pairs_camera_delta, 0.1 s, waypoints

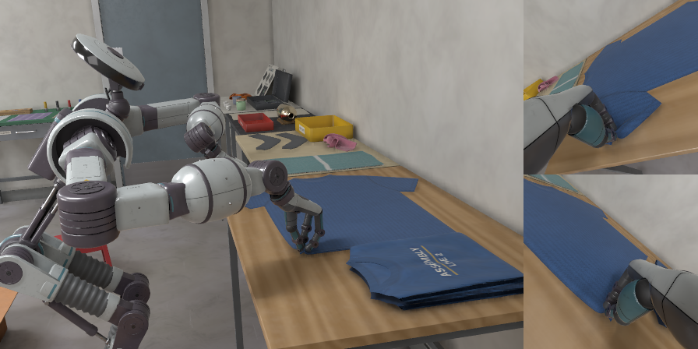R 116 192 1408, 5 96 28, 89 -17 42, 0, tips 19 48 153, 30 57 153, 5 63 154. L -91 70 1854, 5 96 28, -91 16 -37, 0, tips 20 -50 154, 27 -67 155, 6 -63 154. Base. Camera 608, -5 -96 -28

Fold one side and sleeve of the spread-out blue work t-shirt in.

R: position x=+1 y=-2 z=-1 rotation rx=+0.1 ry=+0.9 rz=+0.3 thumb thumb_x=+7 thumb_y=+35 thumb_z=-17 index index_x=-1 index_y=-21 index_z=-11 middle middle_x=+1 middle_y=-13 middle_z=-7 | L: position x=+2 y=-10 z=-2 rotation rx=+0.1 ry=-0.1 rz=+0.3 grip=+1 thumb thumb_x=+5 thumb_y=-38 thumb_z=-18 index index_x=+2 index_y=+24 index_z=-11 middle middle_x=+1 middle_y=+11 middle_z=-6
